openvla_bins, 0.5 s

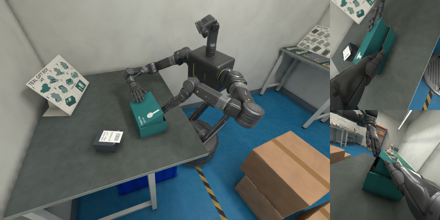R -165 -80 1105, 38 85 36, 22 30 -93, 29, tips 56 104 75, 23 143 97, 4 153 102, -17 145 98, -40 123 86. L 82 7 952, 21 74 63, 96 -2 -29, 30, tips 55 -104 74, 27 -144 97, 4 -153 102, -18 -144 99, -40 -123 85. Base. Camera 1569, 2 -73 -68

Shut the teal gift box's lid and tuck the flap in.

135 137 136 117 116 151 66 127 128 127 129 127 129 128 128 128 128 128 128 128 128 128 174 138 105 128 139 137 78 128 128 128 128 128 128 128 128 128 129 129 129 128 128 128 128 128 128
